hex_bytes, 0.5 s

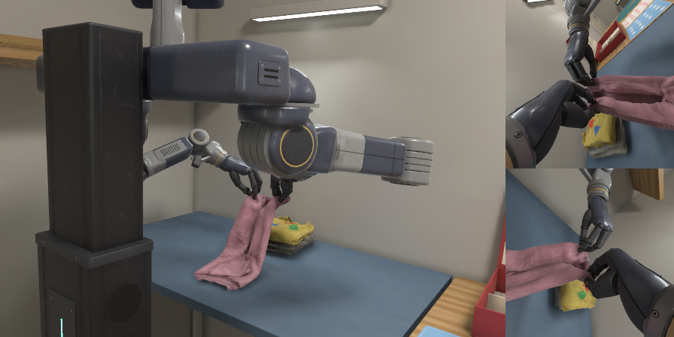R 95 288 1258, 1 91 42, -57 -34 75, 0, tips 15 45 121, 18 60 125, 4 58 125, -13 52 122, -28 54 110. L 7 289 1318, 40 91 12, -88 33 35, 0, tips 19 -49 120, 28 -59 126, 3 -53 124, -12 -50 122, -28 -52 109. Base. Camera 484, 1 16 99, 100 -4 0

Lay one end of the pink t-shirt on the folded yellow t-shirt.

7E5803820803806802FFF8008008008008008008008008008008008008008008007E47FF8207FE8067FEFFF800800800800800800800800800800800800800800800C0E84A7FC
